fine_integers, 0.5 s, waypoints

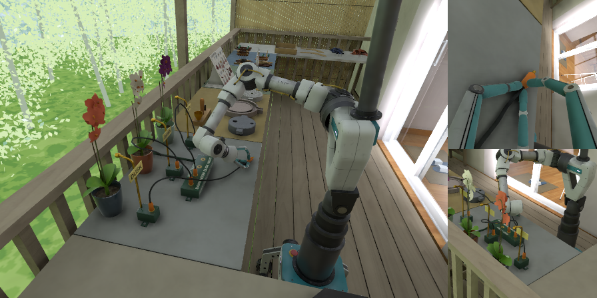R 389 -254 13, -47 -63 -61, -88 27 39, 9, tips 0 -7 199, 14 8 199, -8 6 200. Base. Camera 318 805 757, 15 -83 -54, -98 -20 4
38869,-25385,1284,14871,-16739,2215,895,0,-690,19942,1364,817,19950,-757,626,19996,0,0,0

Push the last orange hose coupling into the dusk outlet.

38792,-25374,2996,14901,-16764,2168,0,0,108,19735,375,232,19664,98,-93,19614,-12,-12,1
